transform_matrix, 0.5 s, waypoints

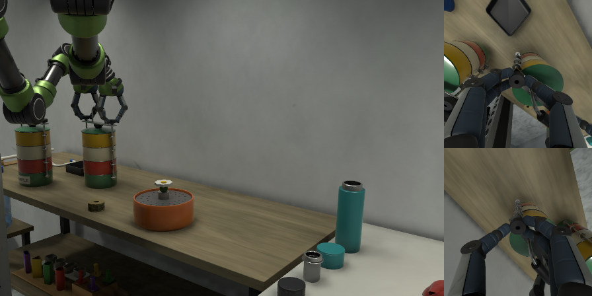R 568 277 1065, -1 0 -100, -90 44 1, 19, tips 0 -20 145, 12 16 147, -12 14 146. L 567 423 1065, 0 0 -100, 65 -76 0, 17, tips 0 18 146, 12 -16 146, -12 -17 147. Base. Camera -538 -1051 1322, 79 58 -21, 60 -80 2
right matrix: -0.442 -0.897 -0.006 0.568 -0.897 0.442 0.001 0.277 0.002 0.006 -1.000 1.065; gripper: 0.019; thumb: 0.000 -0.020 0.145; index: 0.012 0.016 0.147; middle: -0.012 0.014 0.146
left matrix: 0.763 0.646 -0.002 0.567 0.646 -0.763 0.002 0.423 0.000 -0.003 -1.000 1.065; gripper: 0.017; thumb: 0.000 0.018 0.146; index: 0.012 -0.016 0.146; middle: -0.012 -0.017 0.147
base: 0.000 0.000 0.000

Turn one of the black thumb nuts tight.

right matrix: 0.175 -0.985 -0.004 0.568 -0.985 -0.175 -0.005 0.277 0.004 0.005 -1.000 1.066; gripper: 0.024; thumb: 0.000 -0.022 0.144; index: 0.012 0.018 0.147; middle: -0.012 0.016 0.146
left matrix: 0.246 0.969 -0.005 0.567 0.969 -0.246 -0.004 0.425 -0.005 -0.004 -1.000 1.066; gripper: 0.026; thumb: 0.000 0.022 0.146; index: 0.012 -0.022 0.146; middle: -0.012 -0.022 0.147
